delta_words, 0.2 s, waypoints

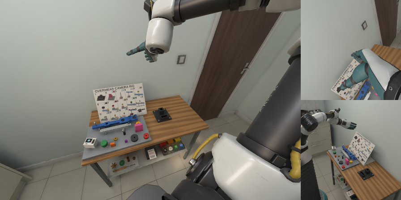R -55 119 527, -74 41 53, 63 16 75, 96, tips 15 -12 123, 21 106 124, 4 106 125, -13 107 122, -28 104 102. Base. Head -41 36. Camera 710, 1 61 79, 100 -2 0

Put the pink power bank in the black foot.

R left 10 down 11 near 6 tipnear 4 ccw 1 tipleft 6 B500500500 E500500
